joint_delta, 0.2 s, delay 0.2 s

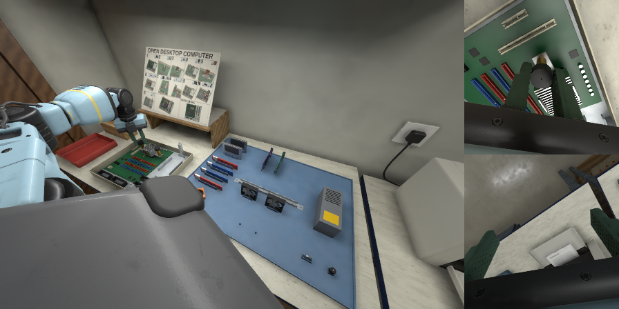R joints 27 116 39 114 -49 108 -140, 331 -374 400, 0 0 -100, 0 100 0, 110. L joints 121 104 -100 67 93 -82 -144, 241 789 74, 0 0 -100, 96 -29 0, 25. Torso joints 379. Base. Head 49 41. Camera 180 63 509, 49 56 -66, 75 -66 0

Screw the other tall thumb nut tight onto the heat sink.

R500499500500499500500500 L495500505502501499297475 B500500500 E499500
